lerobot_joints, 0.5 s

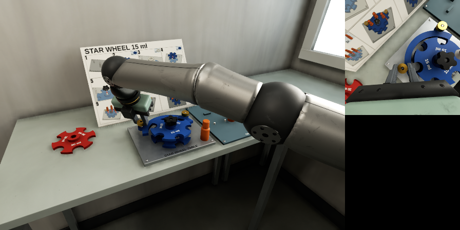R joints -15 74 -23 23 -3 77 75, 804 54 58, 18 -39 -90, -90 -43 0, 26. Torso joints 506. Base. Camera 336 399 422, 58 -63 -51, -73 -68 0
{"j1.pos": -15.3, "j2.pos": 74.0, "j3.pos": -22.8, "j4.pos": 23.3, "j5.pos": -2.6, "j6.pos": 76.9, "j7.pos": 75.0, "grip.pos": 24, "t1.pos": 506.5, "forward.pos": 0.0, "left.pos": 0.0, "turn_left.pos": 0.0}

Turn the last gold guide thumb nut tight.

{"j1.pos": -15.3, "j2.pos": 74.1, "j3.pos": -22.8, "j4.pos": 23.4, "j5.pos": -2.6, "j6.pos": 76.8, "j7.pos": 75.0, "grip.pos": 34, "t1.pos": 506.5, "forward.pos": -0.1, "left.pos": 0.0, "turn_left.pos": 0.0}
